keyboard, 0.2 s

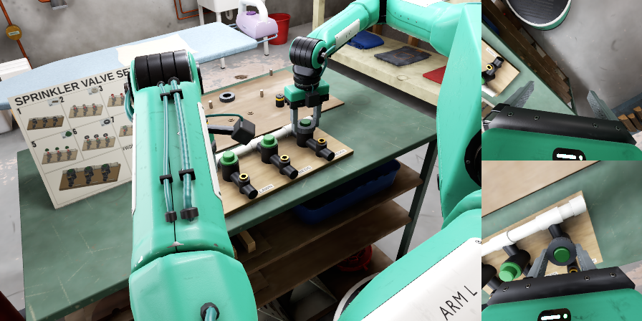R 137 546 865, -1 100 0, 95 1 30, 55. L -105 389 401, 0 100 0, -37 0 -93, 110. Base. Camera 629, -5 61 79, 100 8 0

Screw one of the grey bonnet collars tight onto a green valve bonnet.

R> r1 e22 x8
